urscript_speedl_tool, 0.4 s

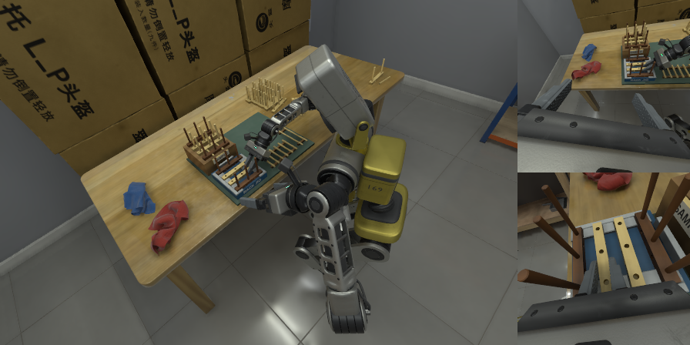R -167 853 795, -57 64 -51, -67 0 74, 20. L -68 566 433, -70 50 52, 71 36 61, 110. Base. Camera 912, -10 74 67, 99 13 0

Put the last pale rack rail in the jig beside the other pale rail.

speedl(in_tool([-0.001, 0.000, 0.002, 0.01, -0.02, 0.01]), a=5) # right
rq_move(175) # right
speedl(in_tool([0.000, 0.000, 0.000, 0.00, 0.00, 0.00]), a=5) # left
rq_move(0) # left
set_base([0.000, 0.000, 0.000])
